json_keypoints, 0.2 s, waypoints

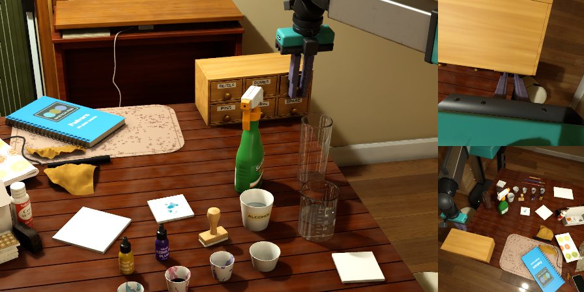R 809 268 81, 10 1 -99, 6 -100 0, 16. Camera -578 764 750, 85 -18 -49, -20 -98 2
{"arm": {"points": [796.2, 266.3, 200.1, 807.5, 285.4, 80.8, 809.8, 249.6, 80.6]}}

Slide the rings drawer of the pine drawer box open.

{"arm": {"points": [775.0, 264.4, 199.9, 786.9, 275.8, 80.6, 788.2, 255.4, 80.6]}}
